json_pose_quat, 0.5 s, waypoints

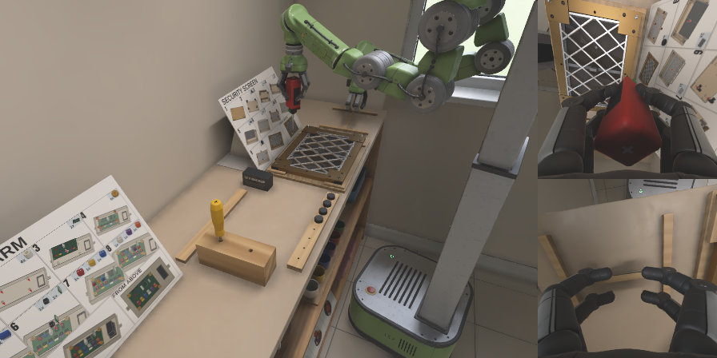R 460 -195 70, 0 0 -100, -10 100 0, 36, tips 18 -26 131, 18 26 131, -18 26 131, -18 -26 131. L 544 178 235, 0 1 -100, 94 34 0, 20, tips 20 18 145, 18 -18 144, -18 -17 145, -18 18 144. Base. Camera -119 1158 676, 52 -64 -56, -79 -61 -3
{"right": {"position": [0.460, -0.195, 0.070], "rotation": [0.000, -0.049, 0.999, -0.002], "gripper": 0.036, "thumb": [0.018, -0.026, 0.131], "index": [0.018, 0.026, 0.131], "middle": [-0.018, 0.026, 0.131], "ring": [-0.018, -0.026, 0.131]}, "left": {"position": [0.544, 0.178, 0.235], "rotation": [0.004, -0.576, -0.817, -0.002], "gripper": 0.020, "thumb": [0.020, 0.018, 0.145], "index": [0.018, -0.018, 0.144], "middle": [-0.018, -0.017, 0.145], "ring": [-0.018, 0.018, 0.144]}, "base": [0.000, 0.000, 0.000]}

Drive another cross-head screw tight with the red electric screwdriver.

{"right": {"position": [0.460, -0.196, 0.070], "thumb": [0.018, -0.026, 0.132], "middle": [-0.018, 0.026, 0.130]}, "left": {"position": [0.573, 0.039, 0.233], "rotation": [0.001, -0.620, -0.785, -0.002], "gripper": 0.005, "thumb": [0.018, -0.004, 0.134], "index": [0.020, 0.014, 0.127], "middle": [-0.016, 0.015, 0.127], "ring": [-0.016, -0.013, 0.127]}}
